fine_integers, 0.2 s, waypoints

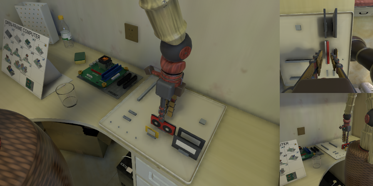R 421 -375 885, 0 1 -100, -95 33 0, 30. Base. Camera -2 -407 1379, 70 21 -68, 29 -96 0
42146,-37532,88545,-18194,25540,140,2999,0,0,0

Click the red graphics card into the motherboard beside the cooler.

42152,-37474,88247,-18192,25594,96,2999,7,-6,-2
